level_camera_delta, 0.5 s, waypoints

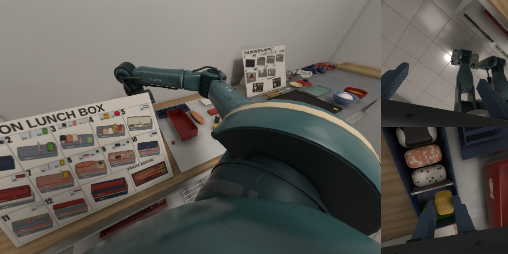R -198 364 472, 13 99 7, 88 -15 45, 27. L -393 221 -202, 0 100 0, 60 0 80, 110. Base. Head -53 42. Camera 444, 0 67 74, 100 0 0

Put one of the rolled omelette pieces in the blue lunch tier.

R500540499499500500499
